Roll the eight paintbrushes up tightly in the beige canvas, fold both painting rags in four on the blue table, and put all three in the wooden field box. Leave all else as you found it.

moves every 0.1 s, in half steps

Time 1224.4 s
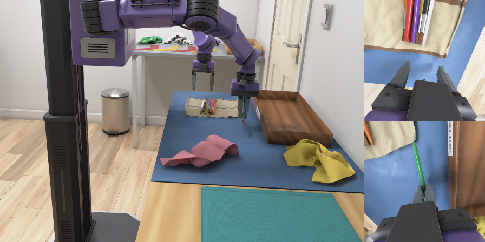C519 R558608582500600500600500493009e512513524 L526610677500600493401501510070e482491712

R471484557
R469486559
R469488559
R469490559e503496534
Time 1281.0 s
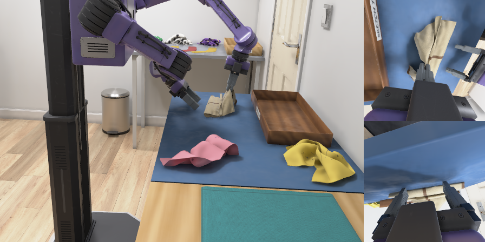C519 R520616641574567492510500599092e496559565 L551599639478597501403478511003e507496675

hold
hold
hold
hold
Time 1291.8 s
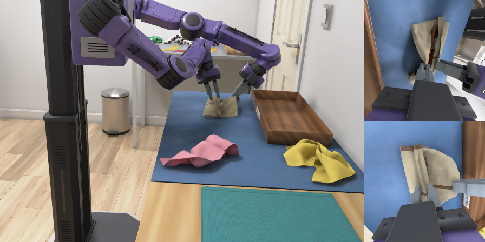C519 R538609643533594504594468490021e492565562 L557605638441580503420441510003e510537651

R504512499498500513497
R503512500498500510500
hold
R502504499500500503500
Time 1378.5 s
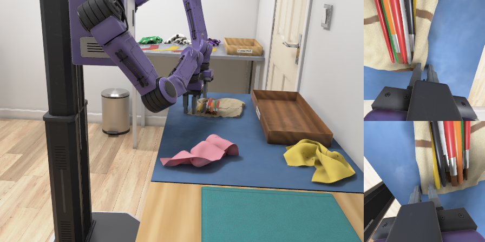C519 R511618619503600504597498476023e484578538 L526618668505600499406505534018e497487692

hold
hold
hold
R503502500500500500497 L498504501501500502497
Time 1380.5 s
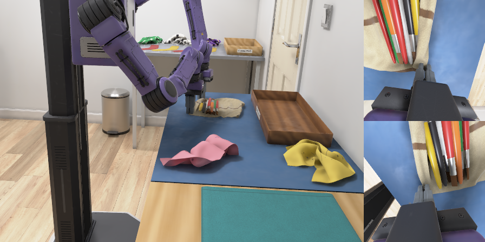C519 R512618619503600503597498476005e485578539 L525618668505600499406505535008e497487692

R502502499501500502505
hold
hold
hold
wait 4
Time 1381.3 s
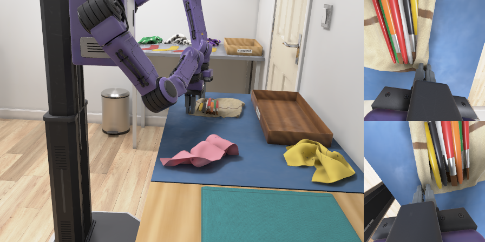C519 R512618619502600504597499476010e485578538 L525618668505600499406505535008e497487692

hold
hold
hold
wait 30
R500504500498500501497 L497504500501498502497
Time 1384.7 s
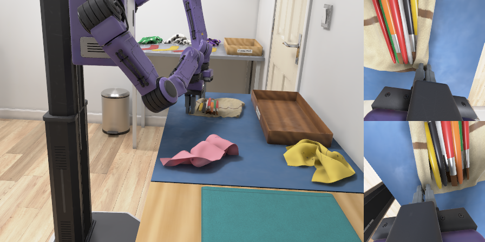C519 R512618619502600504597499476010e485578538 L525618668505600499406505535008e497487692

L496506501
R503502500 L496506501500500500505
L498504501500500500500
hold
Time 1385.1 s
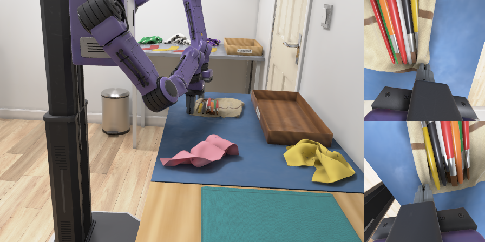C519 R512618619501600503597499476005e485577539 L525618668505600499406505534003e497487691

hold
hold
R502502499500500497497 L500502500500500500497
L498502501
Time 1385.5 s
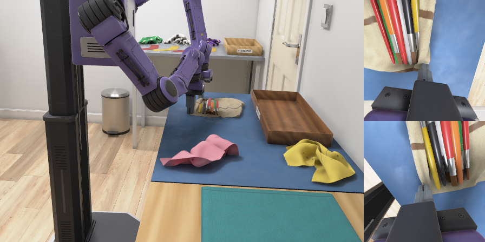C519 R512618619502600504597499476003e485577539 L525618668505600499406505534000e497487691

hold
R502502499500500500500
hold
R502502499500500500505
hold
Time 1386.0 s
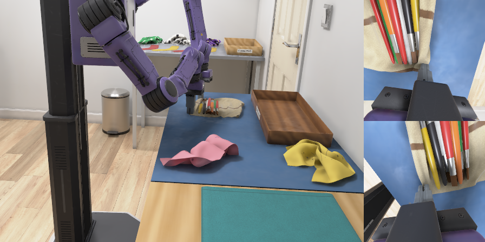C519 R512618619502600504597499476004e485577538 L525618668505600499406505534000e497486691

R502502499500500500505
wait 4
L498502501
L496502501501498502500
R500500500 L490502501500496503500
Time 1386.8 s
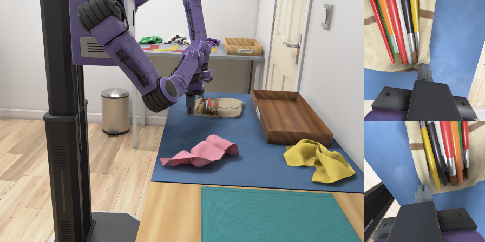C519 R512618619502600504597499476004e485577538 L524618668505600499406505534000e497486691

L487502501500492503500
R500498500 L484502500500490503500
L483500499500490503500
R502496499 L482500500500490503500
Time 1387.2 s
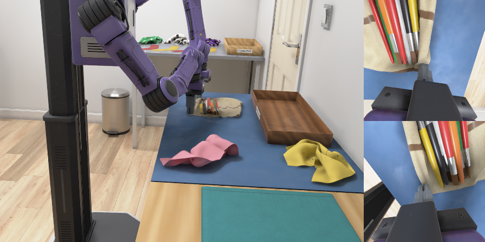C519 R512618619502600504597499476004e485577538 L522618668504600499405504530000e497486690

L482500500500490503500
L483500502500488503500
L483500502500490503500
L484500500500490503500
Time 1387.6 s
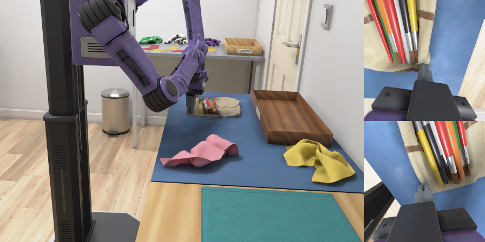C519 R512618619502600504597499476004e485577538 L519618669502600499403502523000e497484689

L487500501500490503511
L490492498500490503500
L492484499500492503506
L493476498
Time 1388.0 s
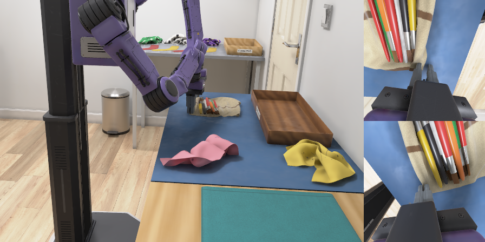C519 R512618619502600504597499476004e485577538 L518618668501600499402501518017e496483689

L496472498501496502504
L496474498
L499476498501496502500
L499482498
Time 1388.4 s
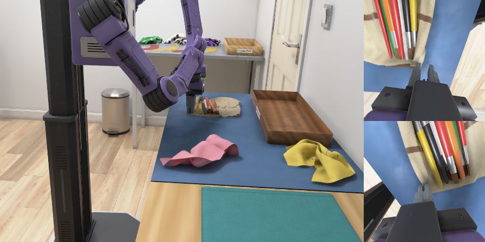C519 R512618619502600504597499476004e485577538 L517613668500600500401500516021e493480690

L502488499
L500494500
hold
hold
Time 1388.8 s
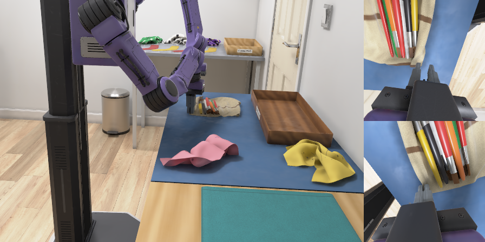C519 R512618619502600504597499476004e485577538 L517611668500600500401500515021e492479691

hold
hold
hold
hold
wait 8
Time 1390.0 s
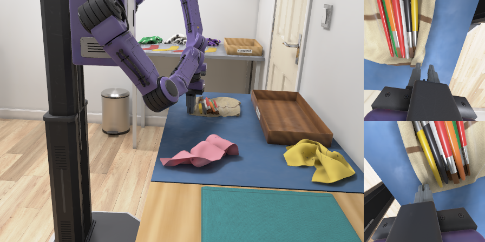C519 R512618619502600504597499476004e485577538 L517611668500600500401500515021e492479691

hold
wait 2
L503500500500500503500
L508500501500498503500
L517502501500496506500
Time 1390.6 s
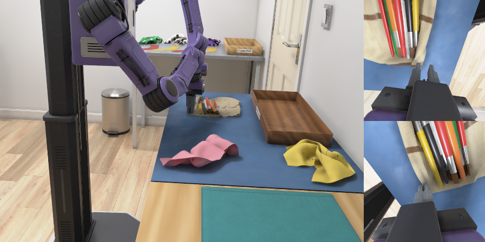C519 R512618619502600504597499476004e485577538 L518611668499600500401499515021e492480692

L522504504501494507500
L527508506501492507500
L527510506501492507500
L522514507501492507500
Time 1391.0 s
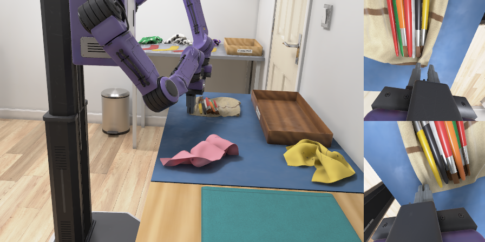C519 R512618619502600504597499476004e485577538 L522612669494600500401494511021e493484695

L522514507501494507500
L519520507501494507500
L518522506500494506500
L511522504501494504500
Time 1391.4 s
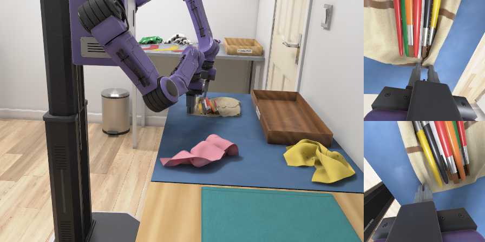C519 R512618619502600504597499476004e485577538 L525616670490600500401490507021e495489696

L507518502
L503510500501498502500
hold
hold
hold
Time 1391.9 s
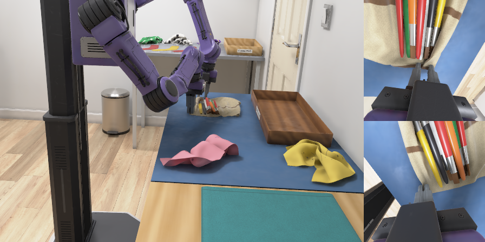C519 R512618619502600504597499476004e485577538 L526618671489599501401489506021e497491695

hold
hold
hold
L500500500500500500496
L498500501
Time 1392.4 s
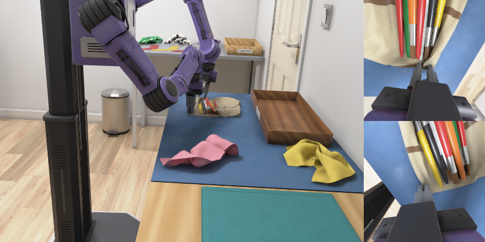C519 R512618619502600504597499476004e485577538 L526618671489599501401489506017e497491695

L498500501500500500497
hold
L499500498
hold
L499500498500500500496
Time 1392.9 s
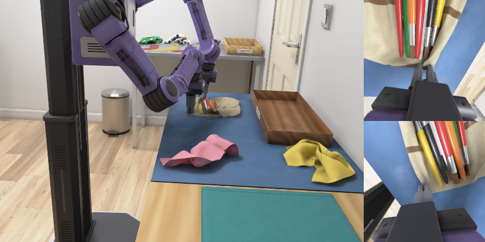C519 R512618619502600504597499476004e485577538 L525618671489599501401489506010e497491695

Le497504508
hold
hold
hold
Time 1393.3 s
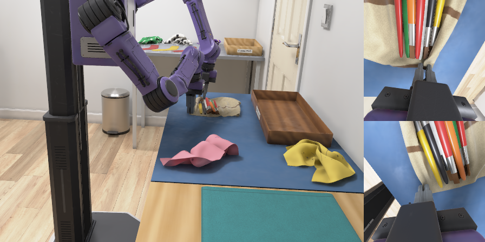C519 R512618619502600504597499476004e485577538 L525618671489599500401489506010e496491696

hold
L500500500500498500497
L498500501
hold
hold
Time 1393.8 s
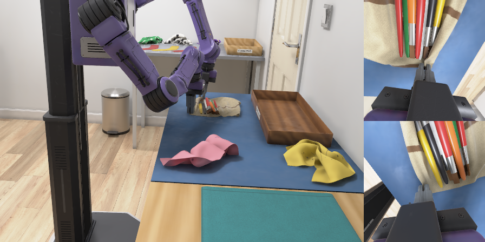C519 R512618619502600504597499476004e485577538 L525618671489599500401489505006e496491696

hold
L499500498500500500497
hold
L497502500
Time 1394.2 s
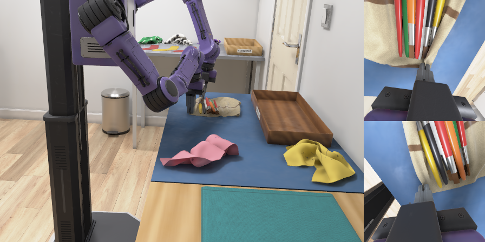C519 R512618619502600504597499476004e485577538 L525618671489599500401489505002e496491696

hold
hold
L500500500500502500505
hold
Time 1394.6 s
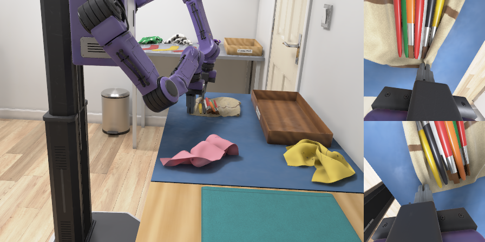C519 R512618619502600504597499476004e485577538 L525618671489599500401489505003e496491696

hold
hold
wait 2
L500498500
R500498500500498500500 L500494500
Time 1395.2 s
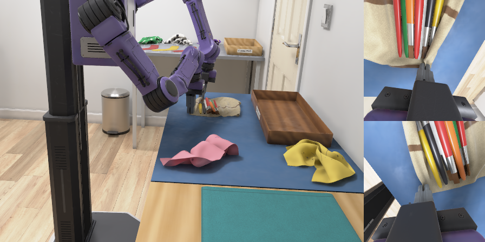C519 R512618619502600504597499476004e485577538 L525618671489599500401489506003e496491696

R500496500500496500500 L497488500499498498500
R502494499500494500500 L496482501500498497500
R502494499500494500500 L493478501500500497500
R502494499500494500500e498500501 L492478499500500497500
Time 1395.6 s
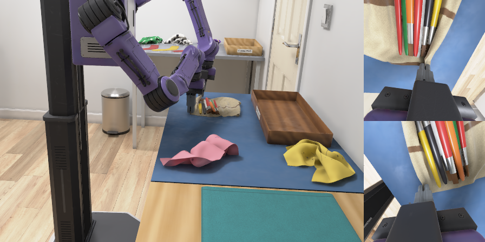C519 R513617619502600504598499479004e486577538 L524615671491600500401491505003e495489697

R502494499500494500500e497500503 L490478501500500497500
R502492499500492500500 L490482501499500496500
R502492499499492498500 L487482501499500496500
R502492496499492498500 L486484499500500494500
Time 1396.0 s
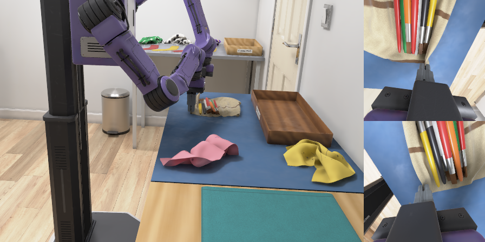C519 R513616619502600503599498483004e486577538 L522611671493600500400493505003e492485697

R502492496499494498500 L484486500500500494500
R502492496500494497500 L482488500499500493500
R502490496500492497500 L479488500499500493500
R500490497500492497500 L479490500499500493500
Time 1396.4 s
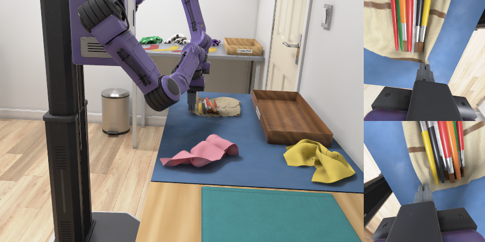C519 R513614618504600503599497487004e487576537 L519609671497600499400497505003e490481696

R500492497 L482492500
R500494497500496500500 L487496501500500497500
L493498501
hold
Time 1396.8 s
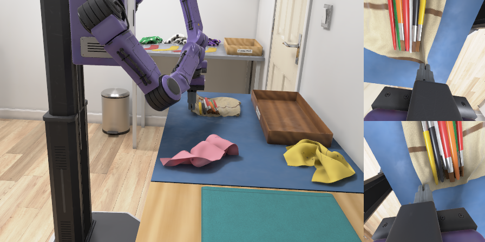C519 R513613617504600504599497489004e487576537 L517609671499600500400499505003e489478695

hold
hold
hold
R497500500 L497500500
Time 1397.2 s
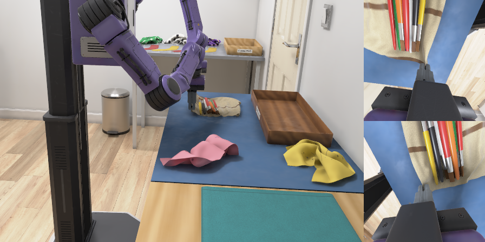C519 R513613617504600503599497489004e487576537 L517609671499600500400499505003e489478695

R494502500 L493502501
R492504499 L487504501
R492506499 L482506500
R493506498e492508499 L483508499
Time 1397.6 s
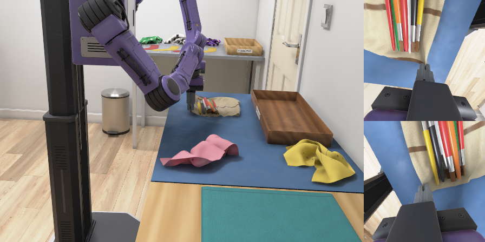C519 R512614617504600503599497489004e487576536 L515609671499600500400499505003e489478694

R493508498 L486512499500500497500
R496508498500500497500 L493516501500500494500
R499508498499498493500 L501518502501500492500e521496458
R503508497499498490500 L508518501501500486500e527496439
